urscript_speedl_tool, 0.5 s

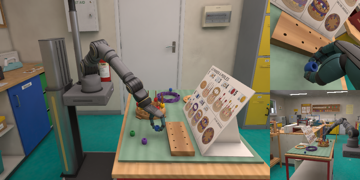R 85 442 727, 0 100 0, 84 0 -54, 18, tips 13 25 104, 20 55 105, 5 54 105. Base. Camera 495, -1 33 94, 100 3 0

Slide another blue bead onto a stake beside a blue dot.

speedl(in_tool([0.157, -0.056, -0.121, -0.01, 0.00, -0.45]), a=5)
rq_move(246)
set_thumb([0.000, 0.000, 0.000])
set_index([0.000, 0.000, 0.000])
set_middle([0.000, 0.000, 0.000])
set_base([0.000, 0.000, 0.000])
